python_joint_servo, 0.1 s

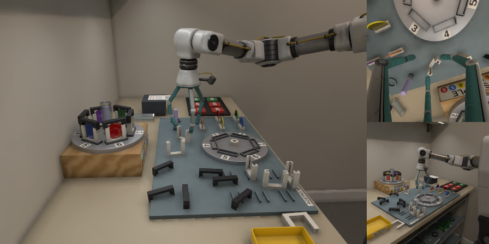R joints 72 42 -64 92 74 -100 3, 648 -268 68, 0 0 -100, 76 66 0, 78, tips 0 -46 200, 40 23 199, -40 23 199. Torso joints 319. Base. Camera 679 570 414, -2 -93 -37, -100 2 0
arm.servo_j([1.248, 0.740, -1.125, 1.603, 1.286, -1.752, 0.058])
arm.gripper.move(0.078)
arm.move_thumb(0.000, -0.046, 0.200)
arm.move_index(0.040, 0.023, 0.199)
arm.move_middle(-0.040, 0.023, 0.199)
torso.move(0.319)
base.move(0.000, 0.000, 0.000)

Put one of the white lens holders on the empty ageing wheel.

arm.servo_j([1.237, 0.740, -1.128, 1.601, 1.278, -1.739, 0.056])
arm.gripper.move(0.070)
arm.move_thumb(0.000, -0.041, 0.200)
arm.move_index(0.036, 0.021, 0.199)
arm.move_middle(-0.036, 0.021, 0.199)
